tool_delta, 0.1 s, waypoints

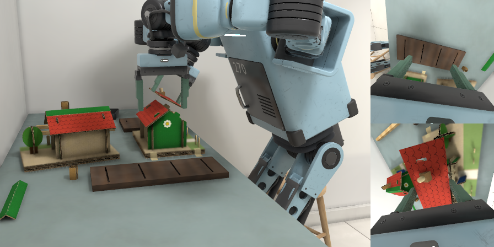R -59 207 1223, -47 87 -14, 84 49 24, 82. L -53 174 892, 1 100 0, -96 1 -29, 96. Base. Camera 361, 0 24 97, 100 -1 0

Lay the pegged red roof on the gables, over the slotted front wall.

R472565497511501500498 L500500500500500500500 B500500500
